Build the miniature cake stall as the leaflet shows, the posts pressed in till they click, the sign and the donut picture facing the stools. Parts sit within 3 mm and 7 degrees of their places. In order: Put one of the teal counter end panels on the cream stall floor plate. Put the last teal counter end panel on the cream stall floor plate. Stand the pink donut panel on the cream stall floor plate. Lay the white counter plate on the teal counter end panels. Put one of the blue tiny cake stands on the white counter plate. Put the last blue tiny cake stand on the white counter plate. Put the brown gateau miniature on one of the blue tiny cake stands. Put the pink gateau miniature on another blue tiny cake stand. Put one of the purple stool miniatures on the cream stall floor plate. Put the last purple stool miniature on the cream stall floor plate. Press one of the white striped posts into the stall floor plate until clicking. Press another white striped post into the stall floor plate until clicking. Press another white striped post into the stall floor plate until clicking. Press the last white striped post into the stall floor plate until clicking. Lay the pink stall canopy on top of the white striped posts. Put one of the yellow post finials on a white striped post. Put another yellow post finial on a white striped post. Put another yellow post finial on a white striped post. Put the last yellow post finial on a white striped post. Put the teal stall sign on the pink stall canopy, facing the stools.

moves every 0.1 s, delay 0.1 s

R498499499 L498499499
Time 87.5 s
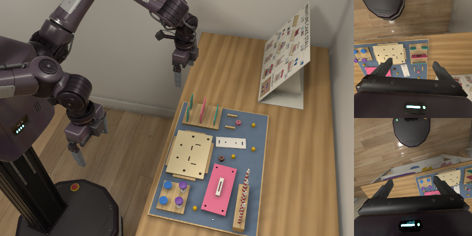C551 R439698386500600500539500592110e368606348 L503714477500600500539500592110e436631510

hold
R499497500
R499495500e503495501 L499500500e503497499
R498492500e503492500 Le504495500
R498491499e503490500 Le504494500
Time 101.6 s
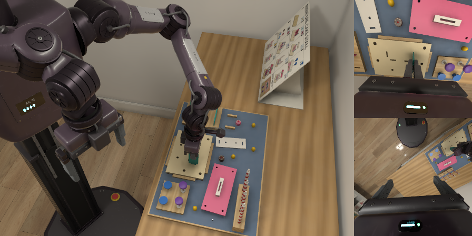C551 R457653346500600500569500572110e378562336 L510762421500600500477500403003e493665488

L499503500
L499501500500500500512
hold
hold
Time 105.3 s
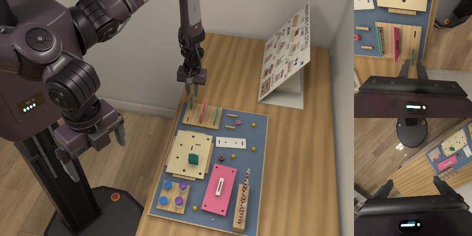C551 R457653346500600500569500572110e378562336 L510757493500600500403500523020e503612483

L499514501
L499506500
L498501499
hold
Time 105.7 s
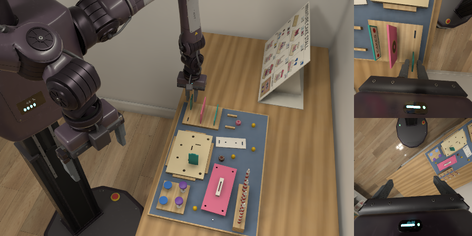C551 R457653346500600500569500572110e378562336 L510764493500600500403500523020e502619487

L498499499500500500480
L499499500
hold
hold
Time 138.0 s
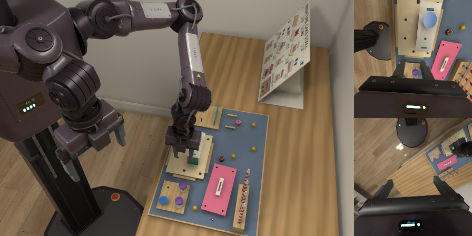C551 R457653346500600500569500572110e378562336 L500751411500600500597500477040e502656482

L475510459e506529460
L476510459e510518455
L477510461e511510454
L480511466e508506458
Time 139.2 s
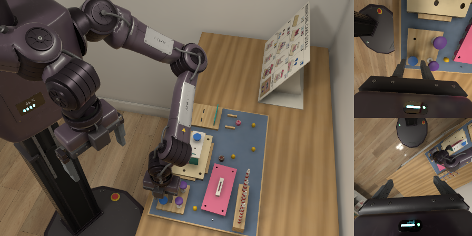C551 R457653346500600500569500572110e378562336 L484768382500600500597500477040e505674449

L499500500500500499500
hold
hold
L499504501
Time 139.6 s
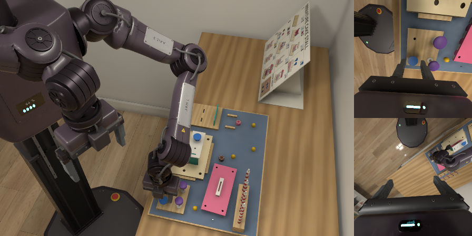C551 R457653346500600500569500572110e378562336 L484768382500600500597500477040e505674449

L499509501
L499510500
L499507499
L499503500
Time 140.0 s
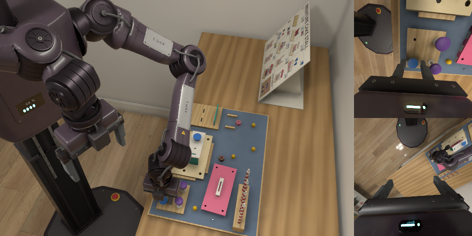C551 R457653346500600500569500572110e378562336 L484772382500600500597500477040e504676449

hold
hold
L499499500499500500460
hold
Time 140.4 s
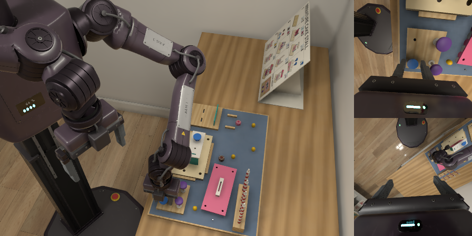C551 R457653346500600500569500572110e378562336 L484772382500600500597500477040e504676449

L499499500500500500500
hold
hold
hold
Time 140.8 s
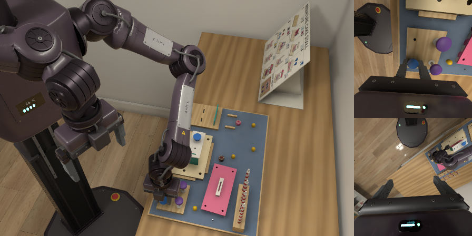C551 R457653346500600500569500572110e378562336 L484772382500600500597500477029e504676449

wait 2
L499494501
L499488501
L499481501
L500477502
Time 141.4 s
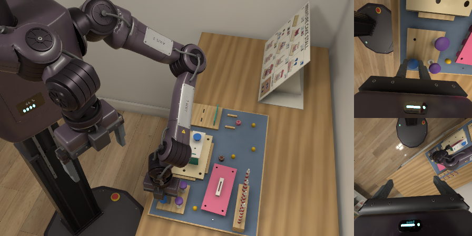C551 R457653346500600500569500572110e378562336 L484770382500600500597500477028e504675450

L503476507
L508477515
L514479525
L519481532
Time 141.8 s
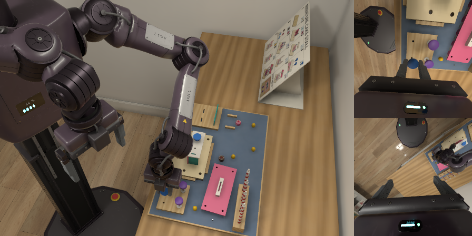C551 R457653346500600500569500572110e378562336 L487759387500600500597500477028e507668457

L521483537
L522484538
L522485538
L523486538
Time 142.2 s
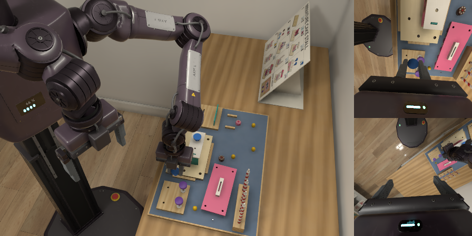C551 R457653346500600500569500572110e378562336 L496752401500600500597500477028e507659470

L523490538
L522495537
L520499533
L516502528
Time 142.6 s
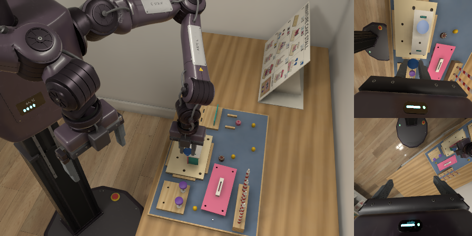C551 R457653346500600500569500572110e378562336 L506748418500600500597500477028e504646485

L510505519
L505506510
L501506503
L499504501
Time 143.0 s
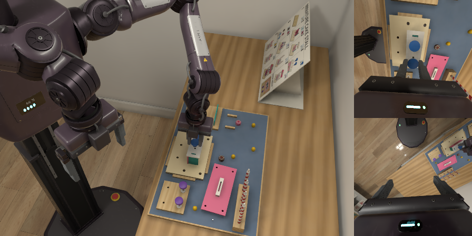C551 R457653346500600500569500572110e378562336 L512750427500600500597500477028e501641489

hold
L499500500
hold
hold
L498501500
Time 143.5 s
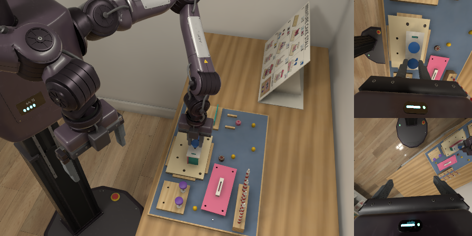C551 R457653346500600500569500572110e378562336 L512752427500600500597500477028e501642489

L498502500
L498503500
L499503500
L499503500
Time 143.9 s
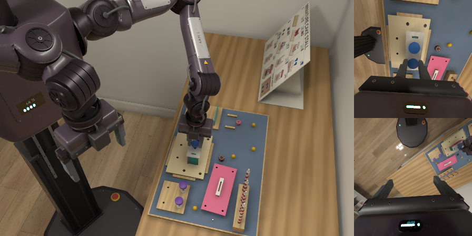C551 R457653346500600500569500572110e378562336 L512753427500600500597500477028e502642489

L499503500
hold
hold
hold
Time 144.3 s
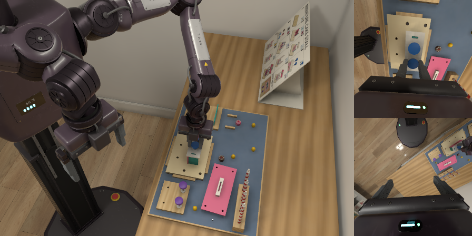C551 R457653346500600500569500572110e378562336 L512754427500600500597500477028e502643488

L498501500
L498503500500500500512
hold
L499500500
hold
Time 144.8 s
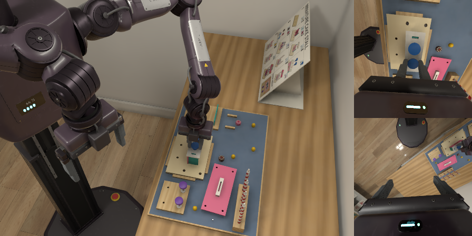C551 R457653346500600500569500572110e378562336 L512755427500600500597500477028e502644488

hold
hold
hold
hold
L498494500
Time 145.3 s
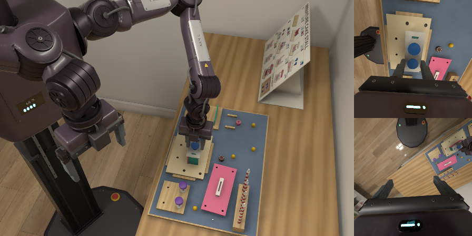C551 R457653346500600500569500572110e378562336 L512755427500600500597500477040e502644488

L498489500
L499486500
L501486500
L507488500
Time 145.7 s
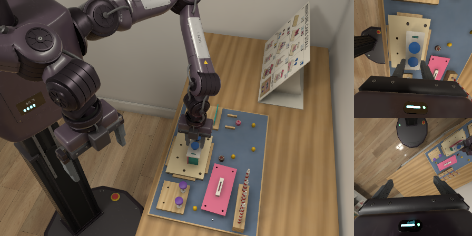C551 R457653346500600500569500572110e378562336 L512752427500600500597500477040e501642489

L516491500500500500494
L526494501
L534498500500500500493
L537505500
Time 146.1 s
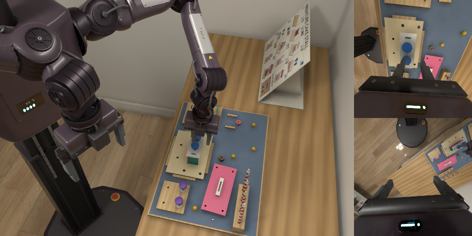C551 R457653346500600500569500572110e378562336 L521748427500600500597500477040e502642488

L536513501
L528522501
L518530500e507517483
L508534500
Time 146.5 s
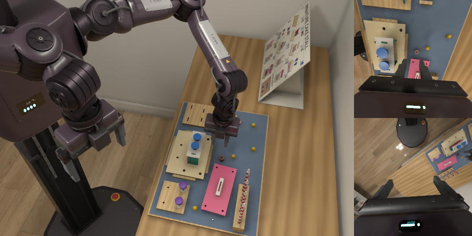C551 R457653346500600500569500572110e378562336 L534754427499600500597501477033e504647484

L503533500
L499526501
L498516500
L498506500
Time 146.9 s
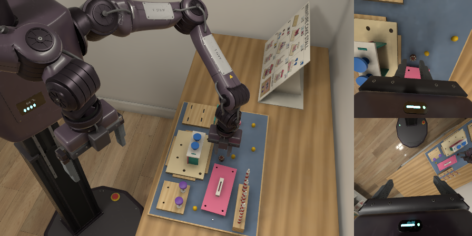C551 R457653346500600500569500572110e378562336 L537768427499600500597501477033e506654478

hold
hold
L499499500
L499501500
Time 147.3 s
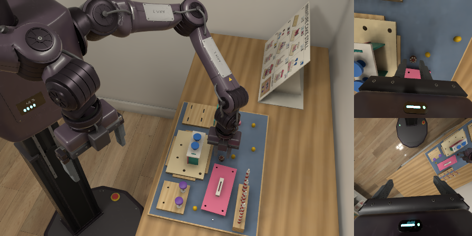C551 R457653346500600500569500572110e378562336 L537770427500600500597500477033e506655478

L499507500
L498514501
L498515500
L499511499
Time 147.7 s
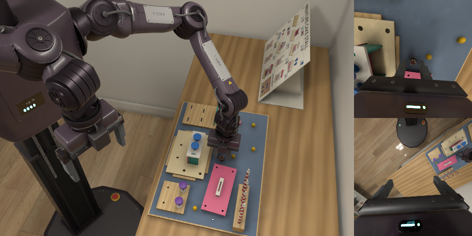C551 R457653346500600500569500572110e378562336 L537775427500600500597500477033e505658476

L499505500
hold
hold
L499498500500500499467
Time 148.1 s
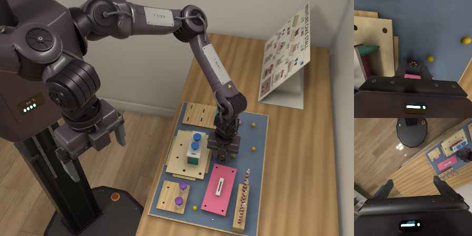C551 R457653346500600500569500572110e378562336 L537777427500600500597500477033e505658475

hold
hold
hold
hold
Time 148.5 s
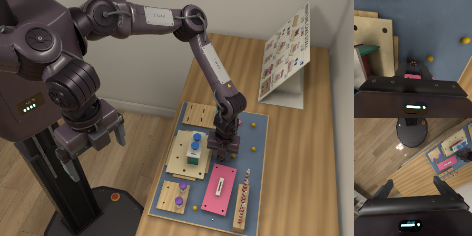C551 R457653346500600500569500572110e378562336 L537776427500600500597499476032e505658475

hold
hold
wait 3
L499493500
L499485500
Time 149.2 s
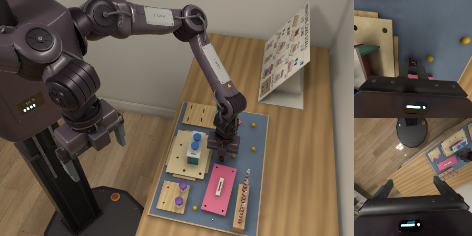C551 R457653346500600500569500572110e378562336 L537776427500600500597500477020e505658475

L499474500
L498466500
L496463501
L493464502
